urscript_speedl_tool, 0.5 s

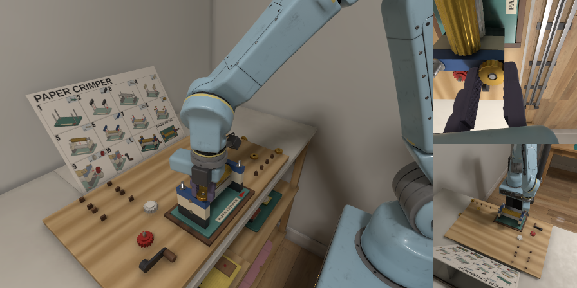R -8 344 359, 0 100 0, 92 0 -38, 25. Camera 1277, 1 52 85, 100 -2 0

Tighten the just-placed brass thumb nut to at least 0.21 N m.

speedl(in_tool([-0.023, -0.013, 0.000, 0.00, 0.00, 2.11]), a=5)
rq_move(255)
